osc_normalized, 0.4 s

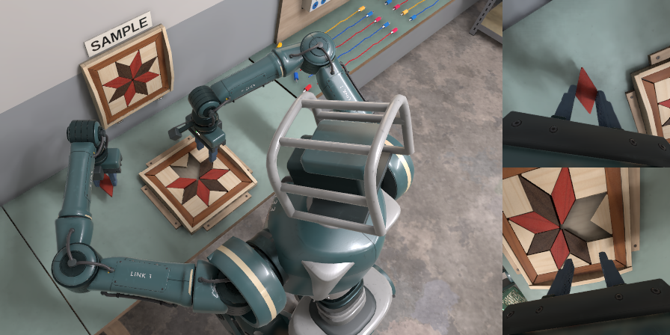R 424 5 58, 0 0 -100, 100 0 0, 43. L 525 267 51, 0 0 -100, -61 -79 0, 33. Base. Camera -122 422 1051, 36 -40 -84, -67 -74 6

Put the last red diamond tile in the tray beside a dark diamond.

[0.415, -0.418, 0.004, 0.000, 0.000, 0.000, 0.21, -0.203, -0.489, 0.043, 0.001, -0.007, -0.065, 0.54, 0.000, 0.000, 0.000]
